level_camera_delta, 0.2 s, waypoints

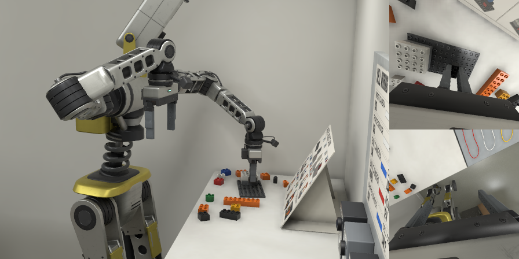R -85 317 1451, 0 100 0, -40 0 -91, 110. L 227 629 2040, 0 100 0, 3 1 -100, 15. Base. Camera 687, 0 21 98, 100 -1 0

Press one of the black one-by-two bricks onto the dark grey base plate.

R500500500 L497518508501504501493 B500500500
